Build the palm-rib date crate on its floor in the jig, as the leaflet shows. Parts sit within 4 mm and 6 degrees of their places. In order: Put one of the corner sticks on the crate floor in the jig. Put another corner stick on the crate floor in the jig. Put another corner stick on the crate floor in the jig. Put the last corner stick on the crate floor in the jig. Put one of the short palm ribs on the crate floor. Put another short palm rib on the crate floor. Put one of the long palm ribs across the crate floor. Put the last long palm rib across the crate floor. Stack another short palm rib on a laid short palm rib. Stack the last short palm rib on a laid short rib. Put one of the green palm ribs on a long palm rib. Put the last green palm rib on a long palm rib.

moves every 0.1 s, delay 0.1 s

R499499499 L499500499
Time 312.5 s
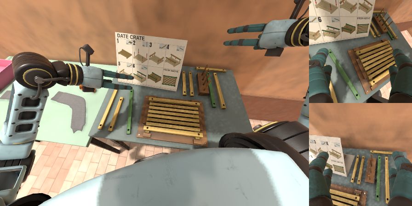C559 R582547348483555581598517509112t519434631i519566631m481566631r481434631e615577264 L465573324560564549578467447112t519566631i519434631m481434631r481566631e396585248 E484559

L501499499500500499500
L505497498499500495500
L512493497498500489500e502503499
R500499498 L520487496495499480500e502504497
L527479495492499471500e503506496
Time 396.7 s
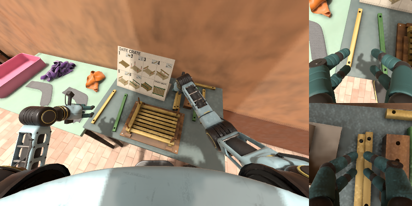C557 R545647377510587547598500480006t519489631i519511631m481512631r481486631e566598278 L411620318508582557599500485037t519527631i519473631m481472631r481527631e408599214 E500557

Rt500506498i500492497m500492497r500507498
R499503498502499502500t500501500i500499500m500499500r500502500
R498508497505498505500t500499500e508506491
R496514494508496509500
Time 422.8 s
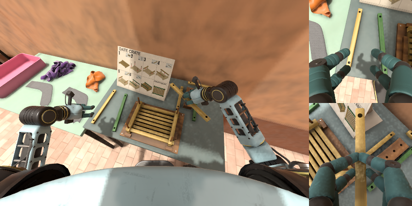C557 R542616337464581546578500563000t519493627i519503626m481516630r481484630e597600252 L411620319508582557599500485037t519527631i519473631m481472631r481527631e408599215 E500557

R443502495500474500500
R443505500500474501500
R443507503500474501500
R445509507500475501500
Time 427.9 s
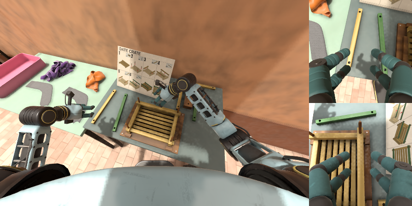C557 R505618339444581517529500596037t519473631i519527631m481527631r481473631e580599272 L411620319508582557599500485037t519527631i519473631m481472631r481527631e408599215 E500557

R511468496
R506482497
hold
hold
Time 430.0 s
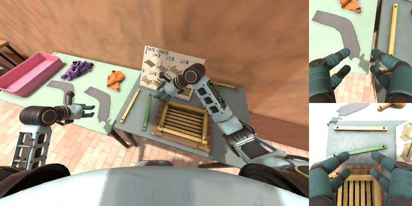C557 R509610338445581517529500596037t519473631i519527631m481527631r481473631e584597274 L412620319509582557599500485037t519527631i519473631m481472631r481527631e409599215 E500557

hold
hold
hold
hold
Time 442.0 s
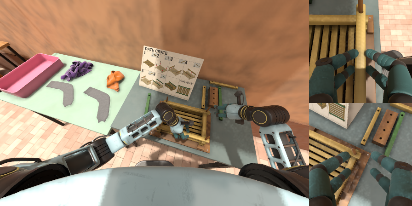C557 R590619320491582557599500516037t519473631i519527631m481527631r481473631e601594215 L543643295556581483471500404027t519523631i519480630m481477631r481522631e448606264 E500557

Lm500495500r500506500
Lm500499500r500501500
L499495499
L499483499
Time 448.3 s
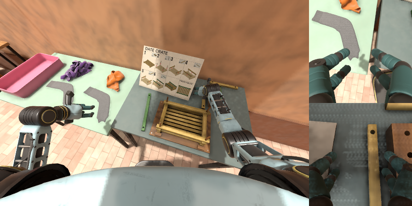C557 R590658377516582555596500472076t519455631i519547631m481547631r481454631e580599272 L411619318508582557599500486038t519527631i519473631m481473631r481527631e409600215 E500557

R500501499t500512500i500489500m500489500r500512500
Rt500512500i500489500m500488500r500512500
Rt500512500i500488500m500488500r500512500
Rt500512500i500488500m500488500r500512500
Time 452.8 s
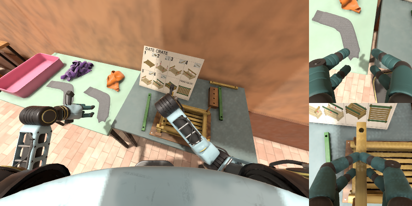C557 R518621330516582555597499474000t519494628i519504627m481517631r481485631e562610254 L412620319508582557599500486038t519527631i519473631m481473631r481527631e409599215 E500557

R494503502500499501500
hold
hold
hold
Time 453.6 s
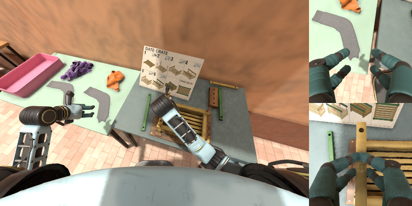C557 R516624331515582555597499474000t519494628i519504627m481517631r481485631e561610254 L411620319508582557599500486038t519527631i519473631m481473631r481527631e409599215 E500557

R501515499
R501517499
R501522499500501500500e505501495
R502527499e506502494
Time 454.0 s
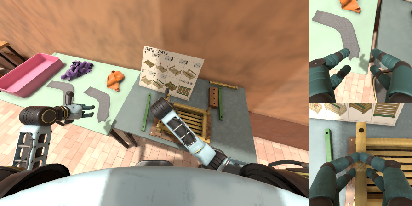C557 R516630331516582555596499474000t519494628i519504627m481517631r481485631e561610252 L411620319508582557599500486038t519527631i519473631m481473631r481527631e409599215 E500557

R502528499e506501494
R501525498e504501494
R501516498
hold
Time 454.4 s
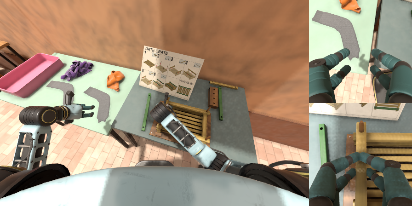C557 R516638331516582555596499473000t519494628i519504627m481517631r481485631e563611250 L411620319508582557599500486038t519527631i519473631m481473631r481527631e409599215 E500557

R501502499
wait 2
Rt500507496i500488493m500474487r500524487
Rt500497500i500501499m500488494r500511494
Rt500484503i500517504m500504499r500494500
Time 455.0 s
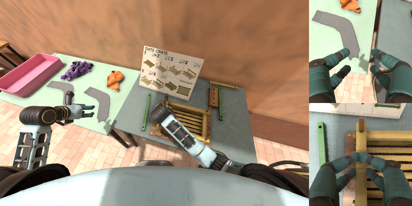C557 R516639331516582555596499473000t519492628i519504627m481517631r481485631e563611250 L411620319508582557599500486038t519527631i519473631m481473631r481527631e409599215 E500557

Rt500481503i500523504m500510500r500488500
Rt500484503i500520504m500511501r500487501
hold
R501499499500501500500m500503500r500496500
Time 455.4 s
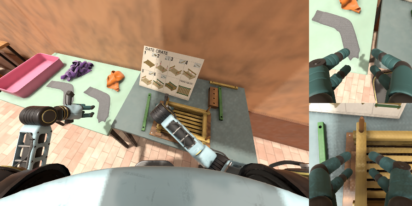C557 R516639331516582555596499473035t519474631i519525631m481527631r481473631e563611250 L411620319508582557599500486038t519527631i519473631m481473631r481527631e409599215 E500557

Rr500499500
R501492499r500501500
R501480499
R501465498
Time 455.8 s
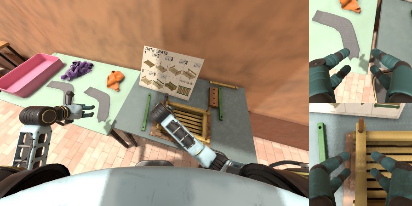C557 R516637331516582555596499472038t519473631i519527631m481527631r481473631e563611251 L411620319508582557599500486038t519527631i519473631m481473631r481527631e409599215 E500557

R500453497e493498513
R500450495e489497512
R499455494e484498507
R500468494500500500500e483499500
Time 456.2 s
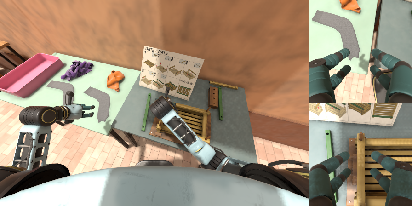C557 R516622329516582555596500473038t519473631i519527631m481527631r481473631e559610254 L411620319508582557599500486038t519527631i519473631m481473631r481527631e409599215 E500557

R500481495e487500498
hold
hold
hold
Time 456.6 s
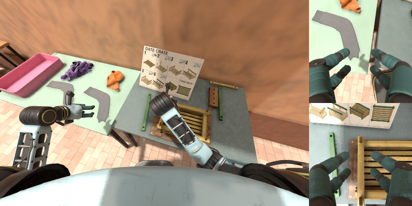C557 R516617329516582555596500473038t519473631i519527631m481527631r481473631e556610253 L412620319508582557599500486038t519527631i519473631m481473631r481527631e409599215 E500557

hold
B502498500
B506491500
B513482500
L504499501 B521472500
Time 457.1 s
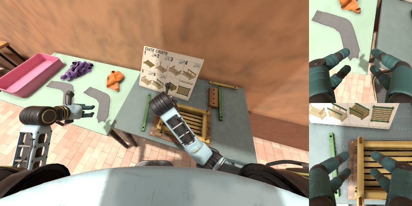C557 R517617329516582555596499473038t519473631i519527631m481527631r481473631e559610255 L412620319509582557599499486038t519527631i519473631m481473631r481527631e412599217 E500557

B528463500
B532455501
B536450501
B539446500
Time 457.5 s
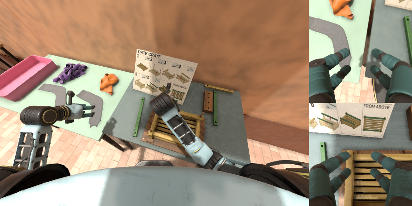C557 R517617329516582555596500473038t519473631i519527631m481527631r481473631e560610255 L412620319508582557599500486038t519527631i519473631m481473631r481527631e412599217 E500557

B541445500
B540445500
B539447500
B536451500
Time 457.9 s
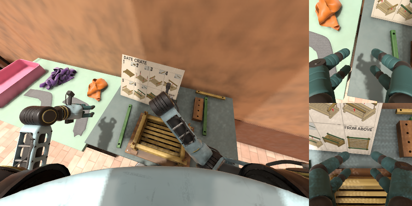C557 R516617328516582555596500473038t519473631i519527631m481527631r481473631e559610255 L412620319508582557599500486038t519527631i519473631m481473631r481527631e411599217 E500557

R500499498 B532457501
B526465501
B520473500
B512483500
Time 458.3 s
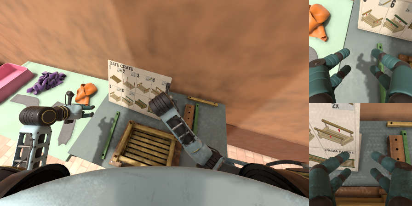C557 R515617328516582555596500473038t519473631i519527631m481527631r481473631e556610253 L411619318508582557599500486038t519527631i519473631m481473631r481527631e409599215 E500557

B505492500
hold
hold
hold
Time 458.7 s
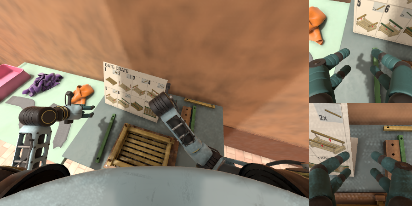C557 R516617328516582555596500473038t519473631i519527631m481527631r481473631e556610253 L411619318508582557599500486038t519527631i519473631m481473631r481527631e409599215 E500557

hold
hold
hold
hold
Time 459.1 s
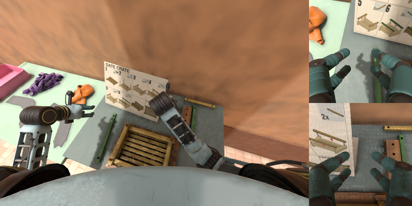C557 R516617329516582555596500473038t519473631i519527631m481527631r481473631e556610253 L412620319508582557599500486038t519527631i519473631m481473631r481527631e409599215 E500557

hold
R510504498500495500500t500488500i500512500m500512500r500488500
R522508498500489500500t500481500i500519500m500519500r500481500
R534514497500482500500
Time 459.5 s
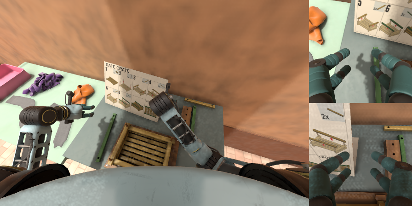C557 R517618329515582555597500475049t519467632i519532631m481532631r481468631e560610252 L412620319508582557599500486038t519527631i519473631m481473631r481527631e409599215 E500557

R542516496501478501500
R545517496501476501500e563495473
R546517497501475500500
R545517500500475500500
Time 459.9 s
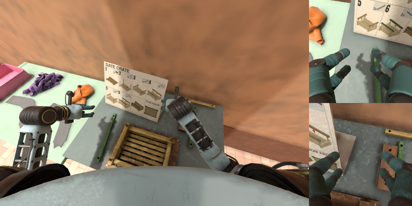C557 R529623328500582557600500499075t519454631i519545631m481546631r481455631e578610243 L411620319508582557599500486038t519527631i519473631m481473631r481527631e409599215 E500557

R545518503500474500500
R545518506500474500500
R545518509501474500500
R544517512501475501500e549468495
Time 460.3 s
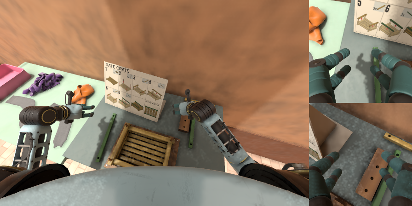C557 R543629329484582555596500528075t519454631i519546631m481546631r481454631e596602238 L411620319508582557599500486038t519527631i519473631m481473631r481527631e409599215 E500557

R544517514501475501500
R543517517500475501500
R542517520500475501500
R541516523501475501500
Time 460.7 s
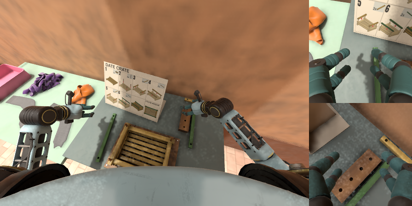C557 R556635334469582548584500554075t519454631i519546631m481546631r481454631e609592240 L411620319508582557599500486038t519527631i519473631m481473631r481527631e409599215 E500557

R540515525501475501500
R539515527501475500500
R537515528501475500500
R535515529501475500500
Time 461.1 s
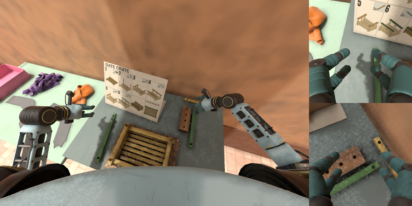C557 R569641342456581538566501575075t519454631i519546631m481546631r481454631e611589249 L411620319508582557599500486038t519527631i519473631m481473631r481527631e408599215 E500557

R533514528501476500500
R528511524501479500500
R522509519501483500500
R514505511
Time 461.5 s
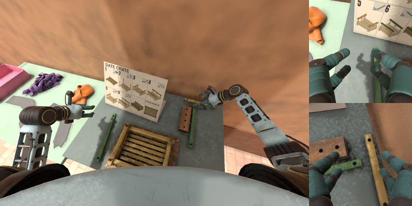C557 R579646351447581525544501590075t519454631i519546631m481546631r481454631e606588263 L411619319508582557599500486038t519527631i519473631m481473631r481527631e408599215 E500557

R507503505501495499500
hold
hold
hold
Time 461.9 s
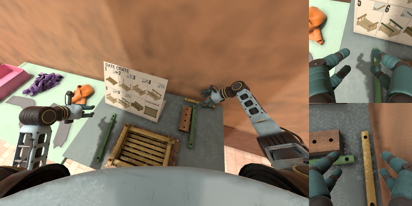C557 R582647353445581522538500593075t519454631i519546631m481546631r481454631e604588266 L411619319508582557599500486038t519527631i519473631m481473631r481527631e409599215 E500557

hold
R497513500
R495525500
R493534500499500500500
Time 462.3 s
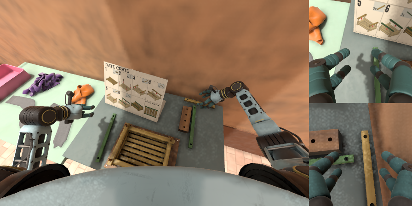C557 R581650354445581523538500593075t519454631i519546631m481546631r481454631e603589267 L411619319508582557599500486038t519527631i519473631m481473631r481527631e408599215 E500557

R494532500t500505500i500494500m500494500r500506500
R496523500t500511500i500488500m500487500r500512500
R499513500t500511500i500488500r500512500
Rt500512500i500488500m500488500r500512500
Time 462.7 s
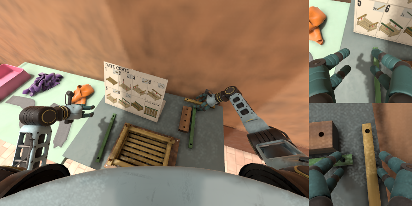C557 R580659354445581522538501593058t519463631i519537631m481537631r481463631e598590270 L411620319508582557599500486038t519527631i519473631m481473631r481527631e409599215 E500557

Rt500512500i500488500m500488500r500512500
Rt500512500i500488500m500488500r500512500
Rt500513500i500488500m500488500r500512500
Rt500513500i500487500m500488500r500512500
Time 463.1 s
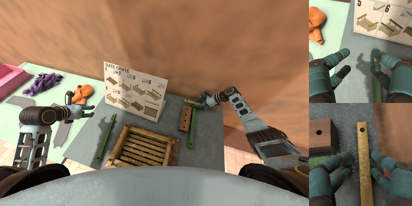C557 R580659354445581522538501593030t519477631i519524631m481524631r481476631e598590270 L411620319508582557599500486038t519527631i519473631m481473631r481527631e409599215 E500557

Rt500506500i500489500m500488500r500511500
Rt500506500i500494500m500495500r500505500
Rt500502499i500498499m500498499r500502499
Rt500507497i500491496m500490496r500511496
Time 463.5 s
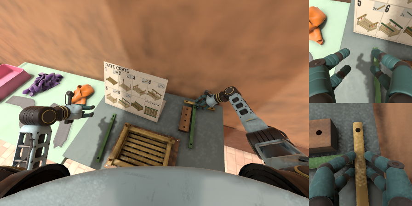C557 R580659354446581522538500593012t519486631i519514631m481518632r481482632e598590270 L411619319508582557599500486038t519527631i519473631m481473631r481527631e409599215 E500557

Rt500512494i500482491m500479491r500521491
Rt500517491i500474485m500471484r500529484
R500498499t500515492i500477486m500468482r500532482
R500489498i500481488r500531482
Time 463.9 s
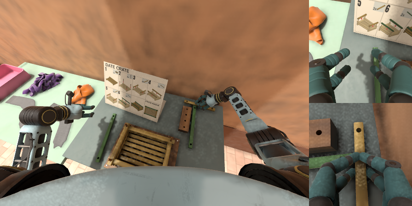C557 R580659354445581522538501593000t519494627i519504626m481516631r481484631e598590270 L411620319508582557599500486038t519527631i519473631m481473631r481527631e409599215 E500557

R501480498
R503474498
R504475498m500469483
R503482498
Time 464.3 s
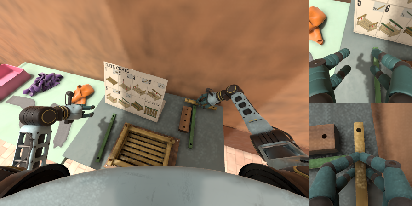C557 R581653354446581522538500593000t519494627i519504626m481516631r481485631e601589268 L411619319508582557599500486038t519527631i519473631m481473631r481527631e409599215 E500557

hold
hold
Rt500512494i500482489
hold
hold
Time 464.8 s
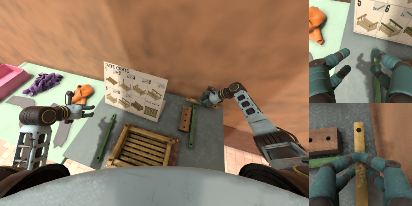C557 R581650353446581522538501593000t519494627i519504626m481516631r481485631e602589267 L411619319508582557599500486038t519527631i519473631m481473631r481527631e409599215 E500557

R490492494500504500500
R480485489500509500500
R468476483500514500500
R459470478500517500500
R453466476500519501500
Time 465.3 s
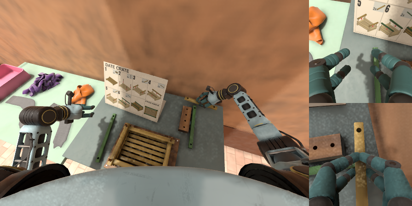C557 R575645350449581527547500588000t519494627i519504626m481516631r481485631e607590258 L411619318508582557599500486038t519527631i519473631m481473631r481527631e408599215 E500557

R451465474500520501500
R451464475501521501500
R451464475500521501500
R452465475500520501500
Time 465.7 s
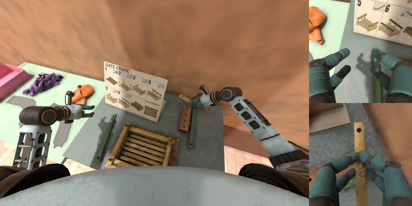C557 R560634343457582539566499575000t519494627i519504626m481516631r481485631e610590249 L411620319508582557599500486038t519527631i519473631m481473631r481527631e409599215 E500557

R454466476500519501500
R461472480500517501500
R469477485500513501500
R481486490500509501500
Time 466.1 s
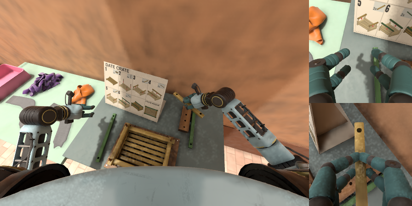C557 R546624336465581547580500560000t519494627i519504626m481516631r481485631e607593248 L411620319508582557599500486038t519527631i519473631m481473631r481527631e409599215 E500557

hold
hold
hold
R500499499
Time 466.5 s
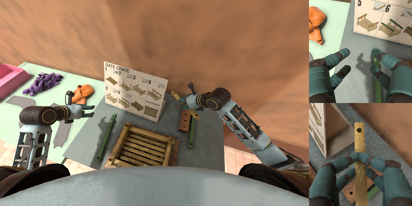C557 R543622334468581549584500555000t519494627i519504626m481516631r481485631e605595248 L411620319508582557599500486038t519527631i519473631m481473631r481527631e409599215 E500557

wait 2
B499500499
B497500497
B495501496
B494501495
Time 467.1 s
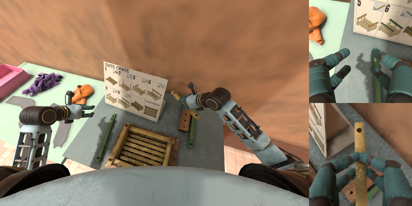C557 R542622334468581548583500555000t519494627i519504626m481516631r481485631e605595247 L411620319508582557599500486038t519527631i519473631m481473631r481527631e409599214 E500557

B493501493
B492501492
B491502491
B490502491
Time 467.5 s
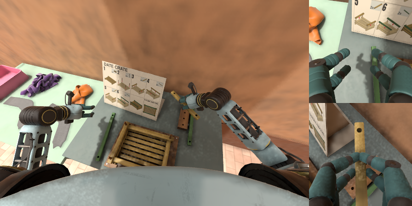C557 R542622334468581549583500555000t519494627i519504626m481516631r481485631e605595247 L411620319508582557599500486038t519527631i519473631m481473631r481527631e409599215 E500557

B490502490
B489502490
B489502490
B489502490
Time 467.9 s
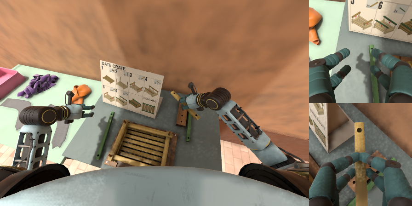C557 R542622334468581549583500555000t519494627i519504626m481516631r481485631e605595247 L411620319508582557599500486038t519527631i519473631m481473631r481527631e409599215 E500557

B490501490
B491501491
B491501492
B492502492
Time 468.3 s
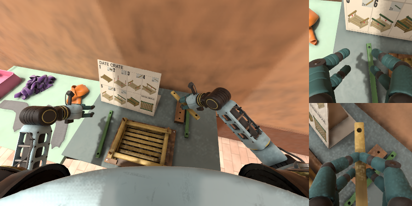C557 R542622334468581549583500555000t519494627i519504626m481516631r481485631e605595247 L411620319508582557599500486038t519527631i519473631m481473631r481527631e408599215 E500557

B493501493
B495501495
B496501496
B497501497
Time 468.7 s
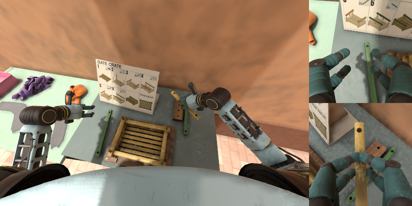C557 R542622334468581549583500555000t519494627i519504626m481516631r481485631e605595248 L411620319508582557599500486038t519527631i519473631m481473631r481527631e409599215 E500557

hold
hold
B498500499
B496500497
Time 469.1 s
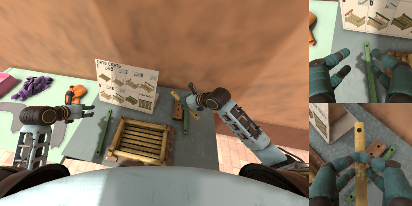C557 R542622334468581549583500555000t519494627i519504626m481516631r481485631e605595248 L411620319508582557599500486038t519527631i519473631m481473631r481527631e409599215 E500557

B495501495
B494501494
B493501493
B491501492
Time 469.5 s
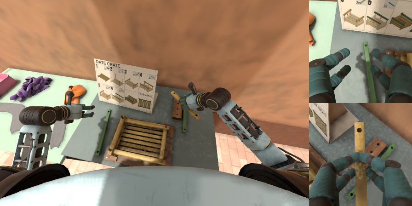C557 R542622334468581549583500555000t519494627i519504626m481516631r481485631e605595247 L411620319508582557599500486038t519527631i519473631m481473631r481527631e409599215 E500557

B491502491
B490502490
B490502490
B489502490
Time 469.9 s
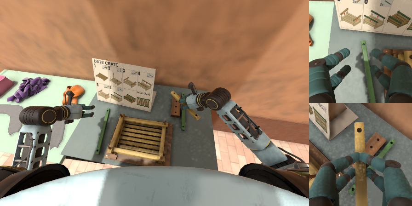C557 R542622334468581549583500555000t519494627i519504626m481516631r481485631e605595247 L411620319508582557599500486038t519527631i519473631m481473631r481527631e409599215 E500557

B489502490
B489502490
B490501490
B491501491
